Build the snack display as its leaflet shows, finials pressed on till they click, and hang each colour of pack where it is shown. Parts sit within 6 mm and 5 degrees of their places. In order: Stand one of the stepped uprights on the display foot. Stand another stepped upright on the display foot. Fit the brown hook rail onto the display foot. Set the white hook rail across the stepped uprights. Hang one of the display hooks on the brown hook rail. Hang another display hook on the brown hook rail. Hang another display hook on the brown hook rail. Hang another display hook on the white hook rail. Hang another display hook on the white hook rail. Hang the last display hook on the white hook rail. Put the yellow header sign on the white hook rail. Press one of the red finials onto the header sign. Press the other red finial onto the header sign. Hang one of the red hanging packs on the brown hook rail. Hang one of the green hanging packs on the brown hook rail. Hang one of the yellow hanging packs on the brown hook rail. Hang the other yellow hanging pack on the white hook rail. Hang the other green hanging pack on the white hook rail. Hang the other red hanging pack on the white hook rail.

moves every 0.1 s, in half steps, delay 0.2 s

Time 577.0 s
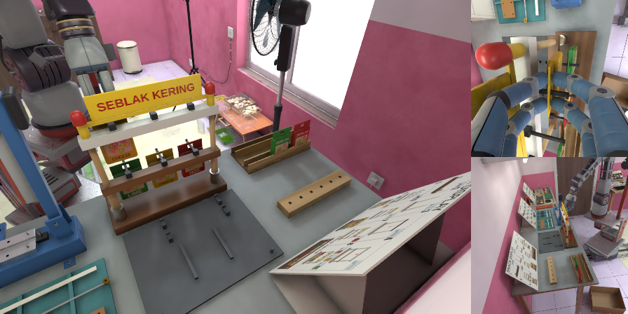C540 R432566367519593468452537579004t518491647i518511646m482509647r482489646e355460435

Ri500503501
R498496501497500500500r500499501
R500496503i500499501
R500486507500500500500i500499500
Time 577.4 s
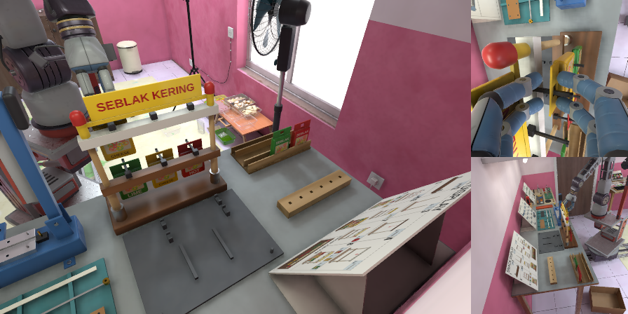C540 R432566367520592466453539579017t518484647i518517647m482516647r482484646e354460436

R502478513
R509468528501500502500
R523466543504500502500
R544470560505500504500
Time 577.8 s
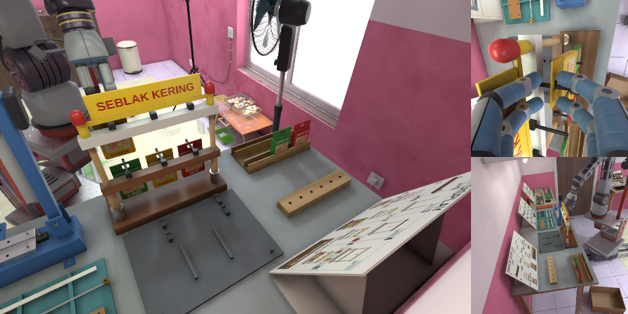C540 R432562370519592466453539579016t518484647i518516647m482516647r482484647e351460438

R563476573508500504500
R582486582508500504500
R591494585511500505500
R600504584511500505500
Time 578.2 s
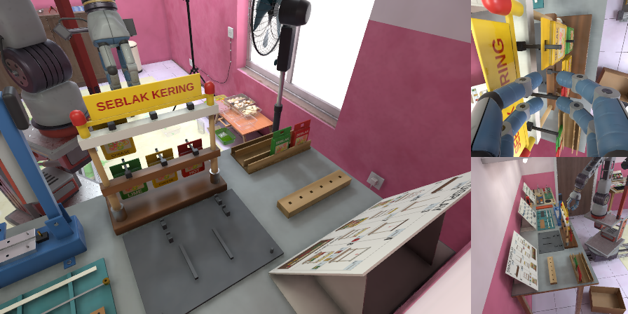C540 R444557384517594470452534581016t518484647i518516647m482516647r482484647e354460436

R604510579511500505500
R606518575509500503500
R608522571509500503500
R609528568509498503500
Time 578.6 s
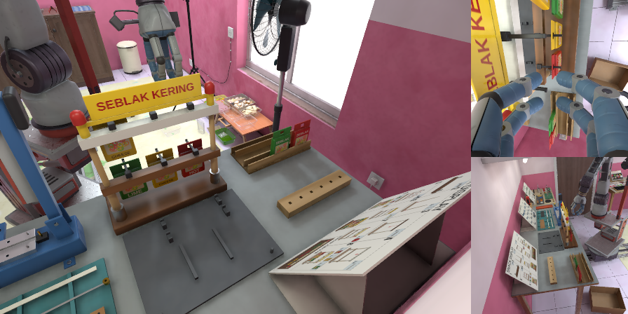C540 R464558400513596476451527583016t518484647i518516647m482516647r482484647e371461432

R609534563511498505500
R607542552511500505500
R606552540511500505500
R605564529511500505500
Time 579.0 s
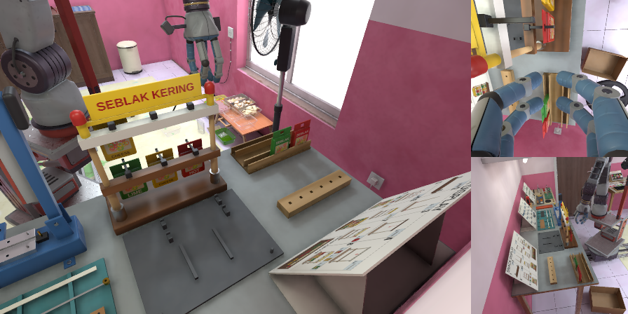C540 R486565413510598482450520584016t518484647i518516647m482516647r482484647e393467431

R606574519511500505500
R604578513511500505500
R603580511511500505500
R603580511509500503500
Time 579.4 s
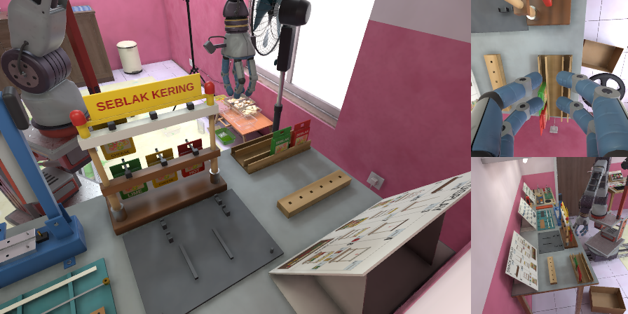C540 R507579418505599489449512585016t518484647i518516647m482516647r482484647e417480430

R602580510509500503500
R593574511509500503500
R582568509511500505500
R565554509509498503500
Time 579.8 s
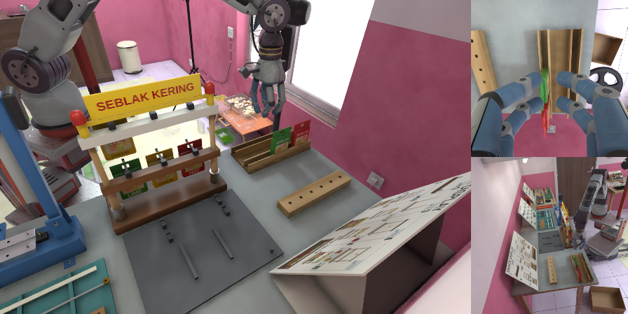C540 R527594420501600496449504586016t518484647i518516647m482516647r482484647e438499429

R546542507507500503500
R525522504
R510508500502500499500
R500498500
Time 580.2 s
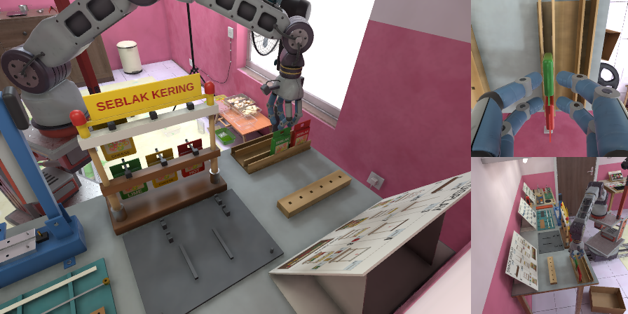C540 R537603422499600501449499586016t518484647i518516647m482516647r482484647e447513428

hold
hold
hold
R502512499
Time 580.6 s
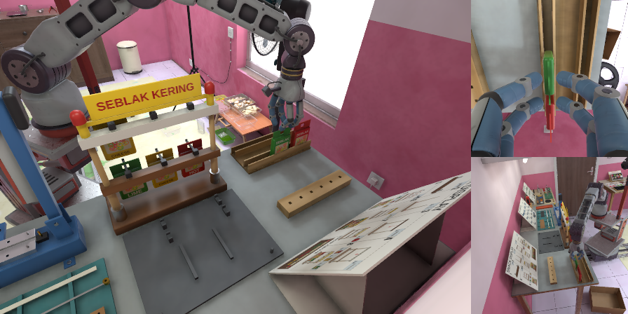C540 R537603422499600501448499586016t518484647i518516647m482516647r482484647e447513428

R502526499
R500534500
R498530501
R498520501
hold
